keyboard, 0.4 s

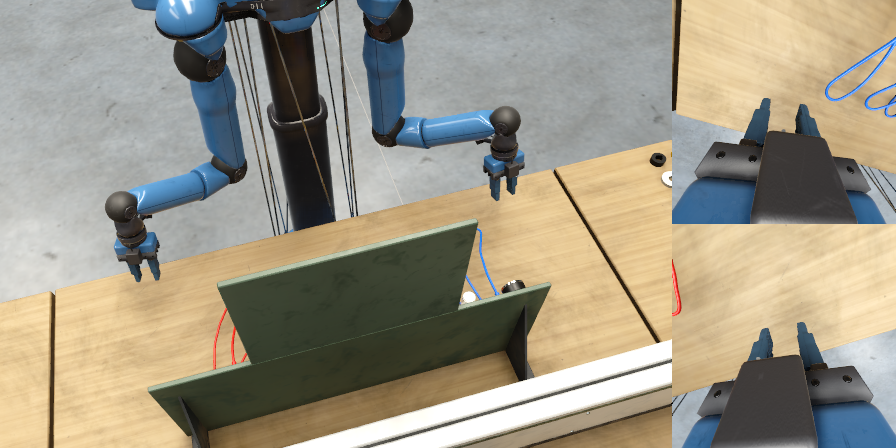R -562 1341 795, 2 97 -26, -100 0 -7, 37. L 379 1336 1020, 10 96 -24, -92 0 -40, 38. Base. Camera 1473, -5 82 57, 100 6 0

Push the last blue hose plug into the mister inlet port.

L> d8 f3 w13
